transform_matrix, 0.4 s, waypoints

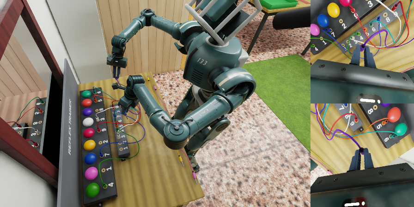R 487 -249 205, 22 17 -96, 91 -40 14, 11. L 485 33 202, 32 -5 -95, -71 -67 -20, 12. Base. Camera 511 611 930, -20 -61 -76, -96 29 2
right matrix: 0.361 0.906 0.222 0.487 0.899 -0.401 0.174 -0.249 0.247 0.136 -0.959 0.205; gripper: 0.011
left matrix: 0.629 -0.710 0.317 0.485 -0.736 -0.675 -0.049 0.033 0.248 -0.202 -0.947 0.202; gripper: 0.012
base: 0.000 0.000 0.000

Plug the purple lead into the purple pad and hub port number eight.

right matrix: 0.417 0.847 0.330 0.567 0.749 -0.526 0.404 -0.237 0.516 0.078 -0.853 0.210; gripper: 0.000
left matrix: 0.672 -0.556 0.490 0.544 -0.529 -0.823 -0.209 -0.071 0.519 -0.118 -0.847 0.185; gripper: 0.000
